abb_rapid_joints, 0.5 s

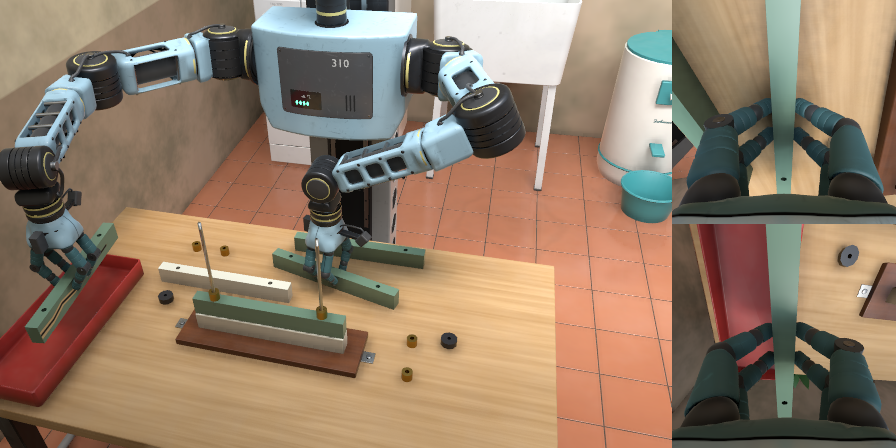R joints 95 46 -97 65 -85 87 102, 580 -341 141, 0 2 -100, -13 99 2, 16, tips 18 -16 130, 19 16 130, -19 16 130, -19 -16 130. L joints 99 26 -119 119 -95 65 77, 349 60 30, 0 0 -100, 97 -26 0, 16, tips 19 15 130, 19 -16 130, -19 -16 131, -19 16 130. Torso joints 631. Base. Camera 1229 345 839, -77 -23 -60, -26 96 -4
T_ROB_R: MoveAbsJ [94.8,46.3,-97.4,65.4,-84.7,87.1,101.5], vmax, fine, tool0;
T_ROB_R: g_MoveTo 15.7;
T_ROB_R: Set_thumb [18.4,-15.6,129.6];
T_ROB_R: Set_index [18.6,16.3,130.2];
T_ROB_R: Set_middle [-18.6,16.2,130.2];
T_ROB_R: Set_ring [-18.6,-15.7,130.2];
T_ROB_L: MoveAbsJ [98.6,26.2,-118.6,118.8,-95.4,64.7,77.0], vmax, fine, tool0;
T_ROB_L: g_MoveTo 15.7;
T_ROB_L: Set_thumb [19.0,15.4,129.7];
T_ROB_L: Set_index [18.6,-16.5,130.2];
T_ROB_L: Set_middle [-18.6,-16.1,130.6];
T_ROB_L: Set_ring [-18.6,15.8,130.4];
Set_torso [630.9];
Set_base [0.0,0.0,0.0];

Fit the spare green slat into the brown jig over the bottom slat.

T_ROB_R: MoveAbsJ [88.4,45.3,-98.0,52.8,-84.9,81.4,96.7], vmax, fine, tool0;
T_ROB_R: g_MoveTo 1.2;
T_ROB_R: Set_thumb [18.4,1.9,122.1];
T_ROB_R: Set_index [18.6,-12.2,115.0];
T_ROB_R: Set_middle [-18.6,-12.6,115.0];
T_ROB_R: Set_ring [-18.6,12.7,115.1];
T_ROB_L: MoveAbsJ [98.7,26.2,-118.6,118.8,-95.4,64.7,77.1], vmax, fine, tool0;
T_ROB_L: g_MoveTo 0.9;
T_ROB_L: Set_thumb [18.9,-1.5,121.9];
T_ROB_L: Set_index [18.6,10.1,116.3];
T_ROB_L: Set_middle [-18.6,11.3,115.7];
T_ROB_L: Set_ring [-18.6,-13.2,115.0];
Set_base [-0.2,0.0,0.0];
